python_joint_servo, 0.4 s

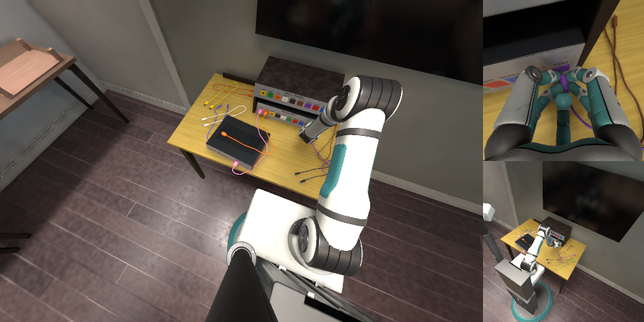R joints -9 54 108 36 -31 129, 705 27 812, 70 -19 -69, -69 -42 -59, 23, tips 0 -22 147, 21 -7 147, 10 11 147, 12 -17 93, -7 -3 142. Torso joints 714. Base. Camera -1 210 1637, 39 16 -91, 37 -93 0
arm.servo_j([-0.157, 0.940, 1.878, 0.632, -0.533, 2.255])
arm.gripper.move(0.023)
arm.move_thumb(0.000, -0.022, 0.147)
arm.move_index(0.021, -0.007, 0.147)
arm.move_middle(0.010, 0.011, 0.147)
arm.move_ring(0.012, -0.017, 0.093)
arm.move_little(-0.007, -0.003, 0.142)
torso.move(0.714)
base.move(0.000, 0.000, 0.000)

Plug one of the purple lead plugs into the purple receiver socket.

arm.servo_j([-0.155, 0.946, 1.864, 0.630, -0.531, 2.255])
arm.gripper.move(0.008)
arm.move_thumb(0.000, -0.023, 0.147)
arm.move_middle(-0.002, -0.001, 0.137)
arm.move_ring(0.012, -0.017, 0.094)
arm.move_little(0.005, 0.006, 0.132)
